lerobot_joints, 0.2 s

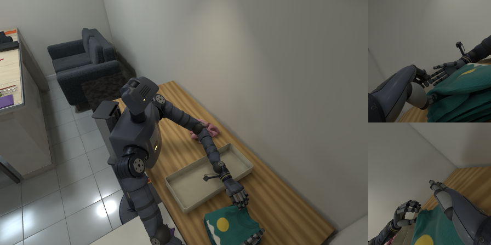R joints 32 34 -4 48 127 -82 -9, 587 -313 902, -17 99 4, 98 16 7, 28, tips 56 104 75, 27 144 97, 5 150 107, -18 145 97, -40 123 85. L joints 53 8 -75 79 -30 -8 82, 582 -216 900, 42 -67 -62, -32 52 -79, 28, tips 15 -25 124, 21 -69 125, 4 -68 125, -12 -68 122, -28 -70 109. Torso joints 643. Base. Camera 380 -677 1896, -11 71 -69, 99 15 0
{"right_j1.pos": 31.9, "right_j2.pos": 34.3, "right_j3.pos": -4.5, "right_j4.pos": 48.0, "right_j5.pos": 126.8, "right_j6.pos": -82.4, "right_j7.pos": -8.8, "right_grip.pos": 29, "right_thumb_x.pos": 55.7, "right_thumb_y.pos": 103.7, "right_thumb_z.pos": 74.5, "right_index_x.pos": 26.8, "right_index_y.pos": 143.6, "right_index_z.pos": 96.9, "right_middle_x.pos": 4.8, "right_middle_y.pos": 149.9, "right_middle_z.pos": 106.5, "right_ring_x.pos": -17.7, "right_ring_y.pos": 145.0, "right_ring_z.pos": 97.4, "right_little_x.pos": -40.2, "right_little_y.pos": 123.2, "right_little_z.pos": 85.1, "left_j1.pos": 53.1, "left_j2.pos": 8.1, "left_j3.pos": -75.3, "left_j4.pos": 78.5, "left_j5.pos": -29.8, "left_j6.pos": -7.6, "left_j7.pos": 82.3, "left_grip.pos": 29, "left_thumb_x.pos": 15.2, "left_thumb_y.pos": -25.3, "left_thumb_z.pos": 123.9, "left_index_x.pos": 20.9, "left_index_y.pos": -69.1, "left_index_z.pos": 125.0, "left_middle_x.pos": 4.0, "left_middle_y.pos": -68.1, "left_middle_z.pos": 125.3, "left_ring_x.pos": -12.4, "left_ring_y.pos": -67.5, "left_ring_z.pos": 122.1, "left_little_x.pos": -28.1, "left_little_y.pos": -69.6, "left_little_z.pos": 109.1, "t1.pos": 643.4, "forward.pos": 0.0, "left.pos": 0.0, "turn_left.pos": 0.0}

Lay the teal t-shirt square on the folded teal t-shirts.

{"right_j1.pos": 31.9, "right_j2.pos": 34.3, "right_j3.pos": -4.5, "right_j4.pos": 48.0, "right_j5.pos": 126.8, "right_j6.pos": -82.4, "right_j7.pos": -8.7, "right_grip.pos": 29, "right_thumb_x.pos": 56.4, "right_thumb_y.pos": 103.1, "right_thumb_z.pos": 75.1, "right_index_x.pos": 26.8, "right_index_y.pos": 142.8, "right_index_z.pos": 97.4, "right_middle_x.pos": 4.8, "right_middle_y.pos": 153.1, "right_middle_z.pos": 102.2, "right_ring_x.pos": -17.6, "right_ring_y.pos": 144.6, "right_ring_z.pos": 97.2, "right_little_x.pos": -40.3, "right_little_y.pos": 123.1, "right_little_z.pos": 85.2, "left_j1.pos": 53.7, "left_j2.pos": 7.8, "left_j3.pos": -75.6, "left_j4.pos": 78.2, "left_j5.pos": -29.3, "left_j6.pos": -7.8, "left_j7.pos": 82.4, "left_grip.pos": 28, "left_thumb_x.pos": 15.2, "left_thumb_y.pos": -26.1, "left_thumb_z.pos": 124.1, "left_index_x.pos": 20.9, "left_index_y.pos": -67.1, "left_index_z.pos": 125.2, "left_middle_x.pos": 4.4, "left_middle_y.pos": -67.4, "left_middle_z.pos": 125.4, "left_ring_x.pos": -12.4, "left_ring_y.pos": -67.7, "left_ring_z.pos": 122.1, "left_little_x.pos": -28.0, "left_little_y.pos": -69.7, "left_little_z.pos": 109.1, "t1.pos": 643.4, "forward.pos": 0.1, "left.pos": 0.0, "turn_left.pos": 0.0}
